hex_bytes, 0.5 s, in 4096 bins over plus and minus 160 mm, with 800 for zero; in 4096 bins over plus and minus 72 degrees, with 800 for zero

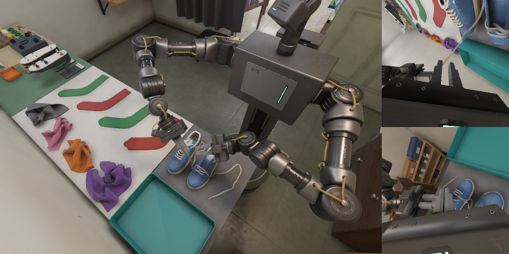R -53 657 331, 48 66 -58, -85 51 -13, 1. L 5 696 349, -91 40 8, 16 51 -85, 16. Base. Camera 920, -4 83 56, 100 4 0

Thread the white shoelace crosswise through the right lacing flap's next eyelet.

80883984D800800800FFF7FD8028078057F8808DBB800800800
